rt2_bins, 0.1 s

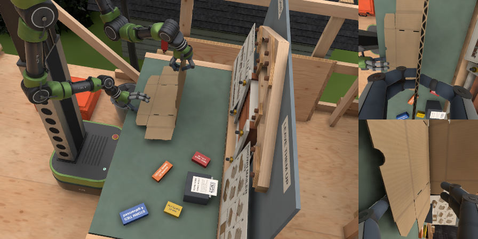R 426 -70 84, 97 0 -26, 26 0 97, 90, tips 0 -54 145, 12 53 147, -12 53 147. L 597 0 310, -1 0 -100, 100 0 -1, 0, tips 0 8 129, 12 -7 129, -12 -7 129. Base. Camera 703 -1162 1472, -5 60 -80, 98 16 6

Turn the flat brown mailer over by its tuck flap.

0 126 128 128 128 128 128 73 128 128 128 128 128 128 128 128 128 132 127 119 128 132 128 255 128 128 128 128 128 128 128 128 128 128 128 128
